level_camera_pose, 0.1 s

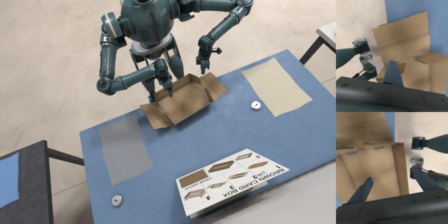R -114 886 563, -1 100 0, -56 0 83, 99. L 115 893 674, -1 99 -12, 3 -12 -99, 0. Base. Camera 1776, -10 90 42, 99 11 0
R471722391499600500444500583099 L529723418499599488503488401000 B500500500

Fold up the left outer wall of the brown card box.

R478723394500600500448500585099 L528730425498599483493483402000
